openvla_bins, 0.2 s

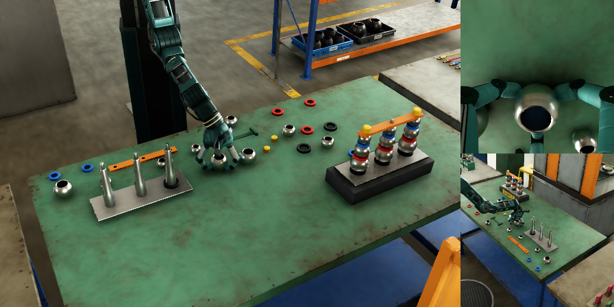R -38 36 1539, 0 79 62, -87 -30 38, 47, tips 0 -32 144, 27 16 138, -28 16 138. Base. Camera 1806, 0 -79 -62

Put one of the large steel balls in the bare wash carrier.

128 125 126 128 128 128 56 128 128 128 128 128 128 128 128 128 128 128 128
